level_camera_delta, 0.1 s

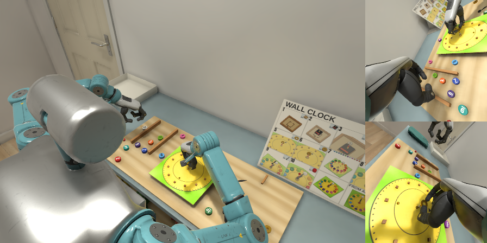R -6 728 638, 0 100 0, -43 0 91, 7, tips 17 31 107, 18 61 108, 7 44 66. L -238 650 821, 0 100 0, -97 0 -26, 8, tips 18 -31 107, 18 -63 108, 6 -44 74. Base. Camera 801, -3 62 78, 100 4 0

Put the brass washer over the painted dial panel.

R500500500500500500497t499502498i501496498m500500502 L500500500t500500500i500500500m500500500
